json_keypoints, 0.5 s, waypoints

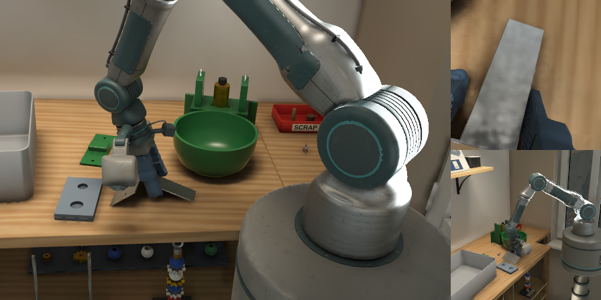R 310 385 24, 2 -33 -94, -100 -8 1, 58. Base. Camera -701 149 741, 86 8 -50, 14 -99 9
{"arm": {"points": [307.4, 423.9, 137.3, 348.7, 387.8, 23.6, 271.0, 381.3, 24.2]}, "base": [0.0, 0.0, 0.000]}

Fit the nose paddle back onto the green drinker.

{"arm": {"points": [307.3, 424.3, 137.0, 336.7, 387.2, 23.5, 283.0, 382.8, 23.8]}}
